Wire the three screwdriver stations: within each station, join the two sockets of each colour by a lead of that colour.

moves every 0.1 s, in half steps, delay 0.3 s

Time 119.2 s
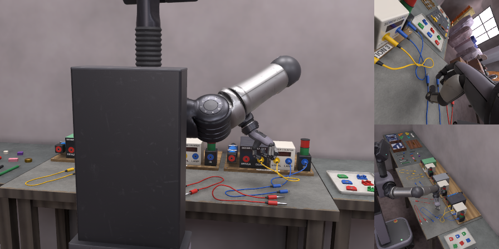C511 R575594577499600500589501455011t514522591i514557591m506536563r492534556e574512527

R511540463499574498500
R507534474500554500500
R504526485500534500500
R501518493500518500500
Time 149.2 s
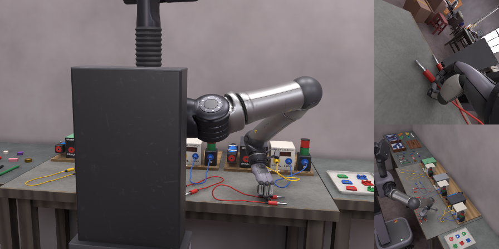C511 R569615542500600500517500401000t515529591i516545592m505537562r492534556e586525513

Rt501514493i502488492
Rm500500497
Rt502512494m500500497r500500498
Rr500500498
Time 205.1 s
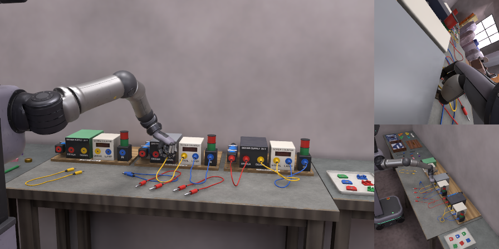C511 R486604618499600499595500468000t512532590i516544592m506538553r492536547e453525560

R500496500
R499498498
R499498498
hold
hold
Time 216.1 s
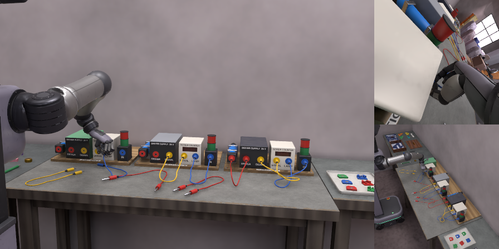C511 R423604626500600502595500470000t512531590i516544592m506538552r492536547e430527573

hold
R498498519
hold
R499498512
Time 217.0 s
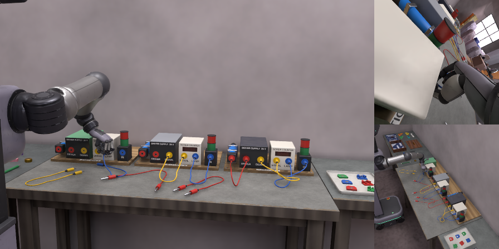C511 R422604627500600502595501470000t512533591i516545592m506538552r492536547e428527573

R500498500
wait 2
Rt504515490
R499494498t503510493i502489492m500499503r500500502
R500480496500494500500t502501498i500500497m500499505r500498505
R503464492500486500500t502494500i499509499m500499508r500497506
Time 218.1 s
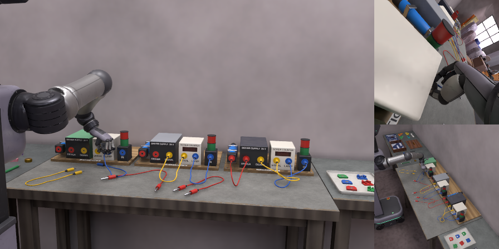C511 R423602627500600503596501473000t514531590i516546591m506537557r492534551e431525572

R571494450497396499500
R568526451497396499500
R550552462497404499500m500500501
R532566473497418499500
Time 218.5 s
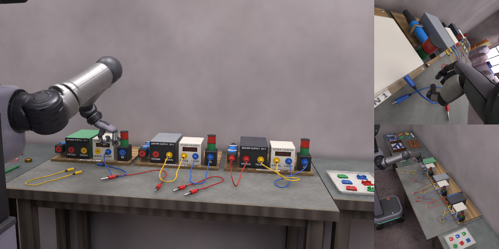C511 R430593622500600502599500511007t514525590i515554591m506537561r492534556e443513562

R514564484497438499500
R506554490499458498500
R502538495500476500500e517524494
R501524497
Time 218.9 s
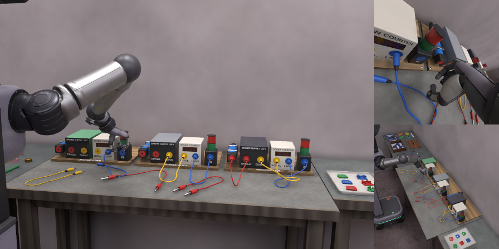C511 R439599615499600501578500562007t514525590i515554591m505536562r492534556e458512549

R500514500
hold
hold
hold
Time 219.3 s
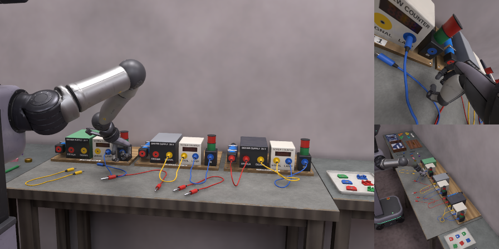C511 R440607614500600500565500576007t514525590i515554591m505536562r492534556e462516548

hold
R492512497
R488526497500502500500
R485538496
R485540496500504500500
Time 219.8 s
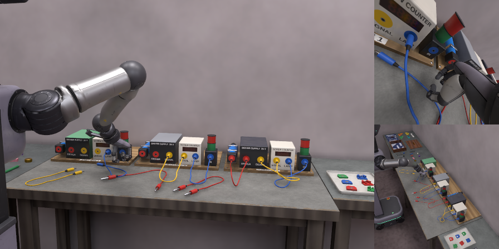C511 R440608614499600500565500576007t514525590i515554591m505536562r492534556e462517548

R489532496
R493520499
R497510499
hold
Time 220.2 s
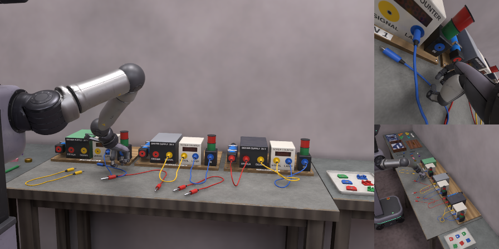C511 R439613614499600500565500576007t514525590i515554591m505536562r492534556e460520551

hold
hold
Ri500500501
Rt500504501i500496501
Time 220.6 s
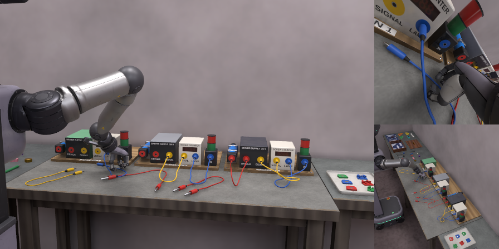C511 R438616613499600500566500575007t514525590i515554591m505536562r492534556e460521553

Rt500504500
Rt500504500i500495500
R497500499i500495500
Ri500495500
Rt500502500i500495500
Rt500503500i501495500
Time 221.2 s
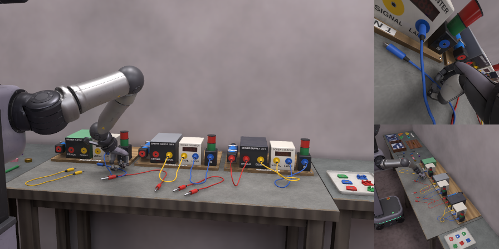C511 R438616613499600500566500575001t514529590i515549592m505536562r492534556e460521553

Rt500504500i501495500
Rt500504500i501495499
Rt500505500
Rt500503498i500497498
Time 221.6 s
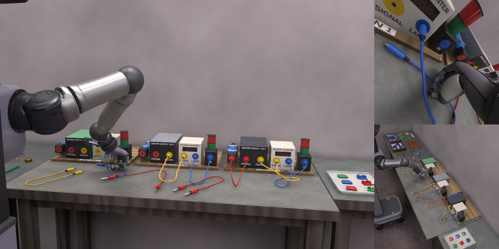C511 R438616613499600500566500575000t514531591i516544592m505536562r492534556e460521553

Rt501507496i501493496m500500498r500500498
Rt501510494i502490493m500500497
Rt501511494i502489493r500500497
Rm500500497
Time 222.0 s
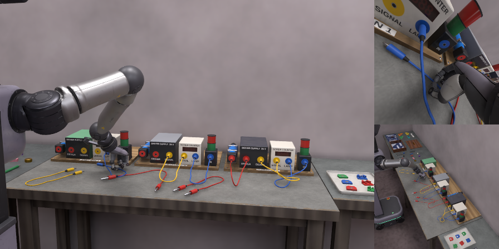C511 R438615613499600500566500575000t514531591i516544592m505536562r492534556e460521553

Rm500500497r500500498
Rr500500498
Rm500500497r500500498
Rr500500498
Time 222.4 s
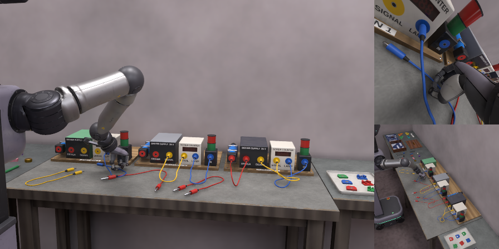C511 R438616613499600500566500575000t515532591i516543592m505537559r492534553e460521553

Rm500500497r500500498
Rr500500498
Rm500501498r500501498
hold
Rm500501499r500501499
Rr500501499
R504500498
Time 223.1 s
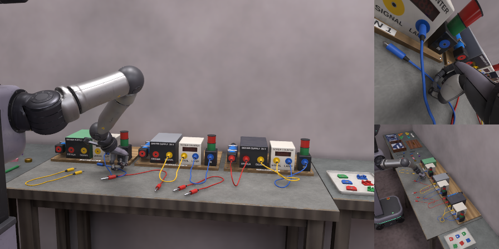C511 R438616613499600500566500575000t515532591i516543592m505537554r492535548e460521553

R509500496500502500500
R520500490500504500500
R531500485500506500500
R539500479499508498500
R546500475499510498500
R548500470500510500500
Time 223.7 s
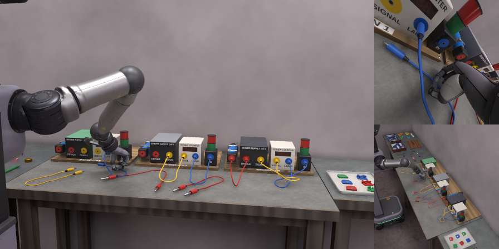C511 R439616613499600500567500575000t515532591i516543592m505538553r492536547e460521552

R549500467500510500500
R544500463500510500500e531508458
R543500461500510500500
R539500457500510500500
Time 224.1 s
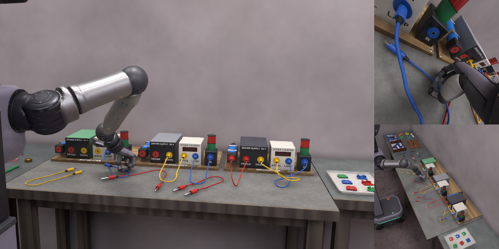C511 R447616609500600500570500571000t515532591i516543592m505538553r492536547e464521547

R535500454500510500500
R527500456499510498500
R519500462499508498500
R510500471499506498500
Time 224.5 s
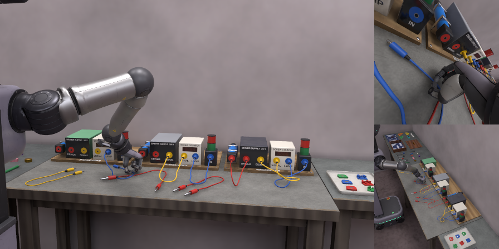C511 R454616603499600500574500567000t515532591i516543592m505538553r492536547e469522540

R506500479500504500500
hold
hold
R499500498
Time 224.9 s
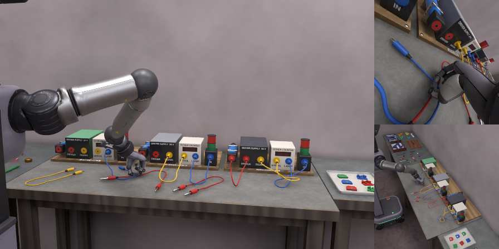C511 R458616597500600500577500563000t515532591i516543592m505538553r492536547e472522534

R499500498
hold
hold
hold
hold
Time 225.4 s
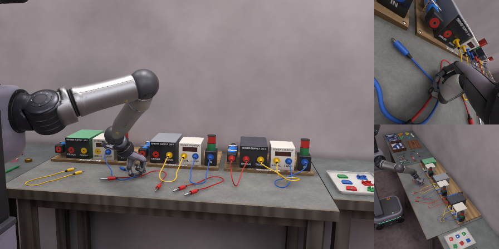C511 R459616595500600500578500563000t515532591i516543592m505538553r492536547e473523532

hold
hold
hold
hold
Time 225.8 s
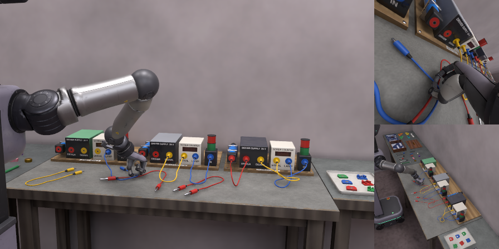C511 R459616595500600500578500563000t515532591i516543592m505538553r492536547e473523532

Rt501509495i501492494
Rt500502498i500500498m500499504r500499503
Rt500494499i499509499m500498507r500498506
R498498501t499491500i498512500m500500506r500498506
Rt499490501i497513501m500500505r500499505
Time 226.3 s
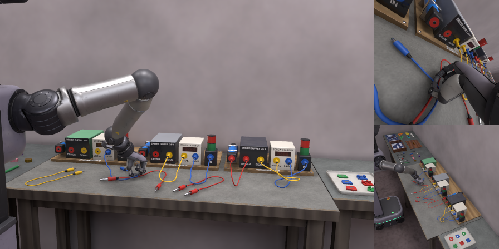C511 R459616595500600500578500563000t515532591i517544592m505538553r492536547e473523532

Rt500494501m500500504r500500503
Ri498505500
Ri499503500
hold
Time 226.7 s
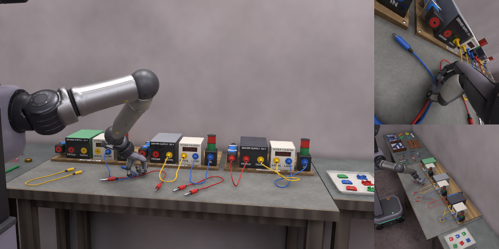C511 R459616595500600500578500563010t514523590i514556591m505537560r492534554e473523532

Rt500503499i500497499m500500499
R497496499t500508497i501492497m500500498r500500498
R497490499t501512495i502488495m500500497
R495478504498500501500i502490496m500500497r500500497
R490464516497500504500t499494502i499504503m500500502r500500502
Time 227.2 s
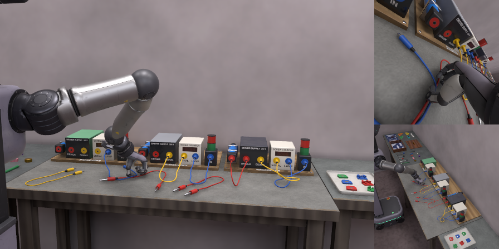C511 R459616595500600500578500563012t515522591i514559591m505536562r492534555e473523532

R483458537491500509500t499490504m500500502
R472460565483500520500e472474543
R464472577479500526500m500501501
R463484574481500525500i500501500
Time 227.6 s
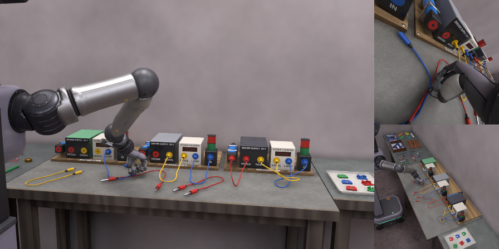C511 R458613596499600500578501563000t515532587i516549588m506536560r492534553e473521532

R470492557488500517500
R478496537
R485498520
R492500511
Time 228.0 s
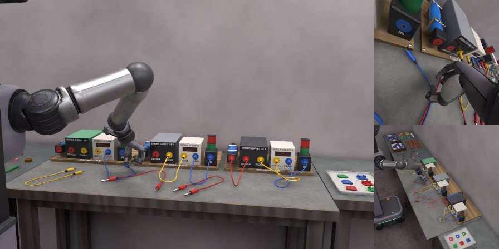C511 R453608606487599489577516562011t514523591i514556592m506537562r492534556e468518540

hold
hold
hold
R497498499500500500500
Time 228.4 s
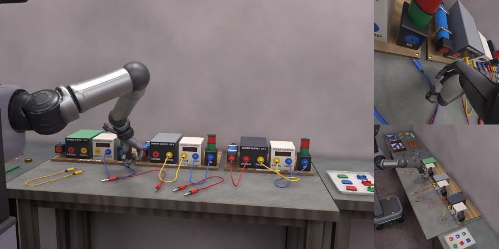C511 R450608611484598487576521561011t514522591i514556592m506537562r492534556e465518544

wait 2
R499484503502502499500t500503500i500497500
R502474508503506496500t500503499i500497499r500500499
R507472528504512494500t500503500i500498500r500500499
R510482544505518493500t500503499i500497499m500500499
R510500544505516493500t500501500i500500501m499500500r500500501
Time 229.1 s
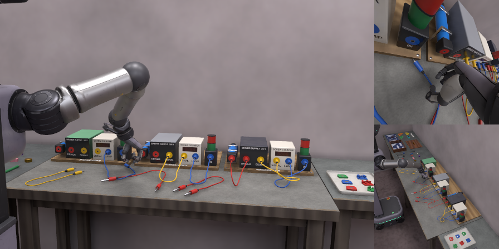C511 R450607612484598487576521561011t514523591i514556592m506537562r492534556e465518545

R507514532505514493500t501502499i501496499m500500499r500500499
R503518516t500499500i500501500m500500501r500500501
R501514506
R499508503r500500501
